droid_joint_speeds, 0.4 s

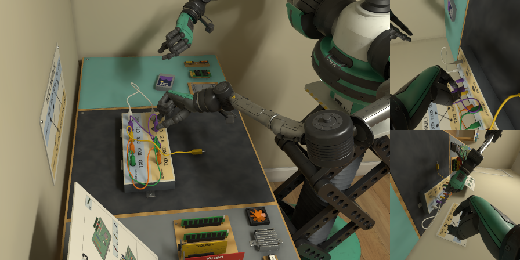R joints 128 105 -126 119 118 -36 -111, 476 -344 1021, 82 -3 -58, 3 100 -1, 14, tips 15 27 124, 15 68 126, 6 43 74, -10 40 66, -21 39 59. L joints 80 13 -100 90 12 -42 12, 556 -144 909, 82 7 -57, -8 100 0, 0, tips 16 -36 124, 16 -58 126, 7 -45 63, -10 -43 56, -22 -42 51. Torso joints 274. Base. Camera 842 733 1629, -33 -71 -63, -93 37 7

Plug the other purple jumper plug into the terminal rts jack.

[0.00, 0.00, 0.00, 0.00, 0.00, 0.00, 0.00, 0.86, 0.000, 0.000, 0.000, 0.000, 0.000, 0.000, 0.000, 0.000, 0.000, 0.000, 0.000, 0.000, 0.000, 0.000, 0.000, -0.03, 0.04, 0.03, 0.01, -0.04, 0.02, 0.04, 1.00, 0.000, 0.000, 0.000, 0.000, 0.000, 0.000, 0.000, 0.000, 0.000, 0.000, 0.000, 0.000, 0.000, 0.000, 0.000, 0.000, 0.000, 0.000, 0.000]
